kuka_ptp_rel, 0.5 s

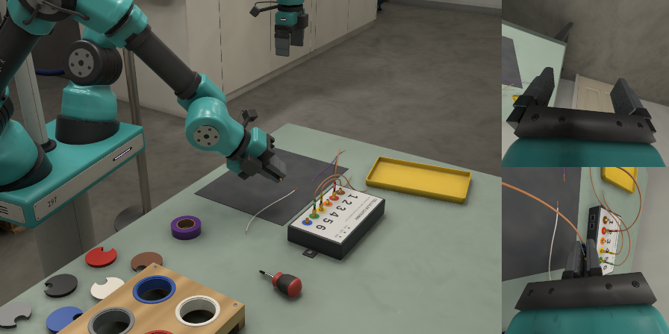R joints -15 42 108 -13 -10 92, 713 -59 89, 61 45 -65, 67 13 73, 8. L joints 8 17 105 -24 57 5, 534 441 201, 0 0 -100, 0 100 0, 94. Camera 1147 -1067 684, -39 79 -47, 90 43 -2

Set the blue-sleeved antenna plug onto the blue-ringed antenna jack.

R: PTP_REL {A1 4.22, A2 2.44, A3 0.65, A4 5.74, A5 -21.59, A6 28.43}
R: GRIP(0.0)
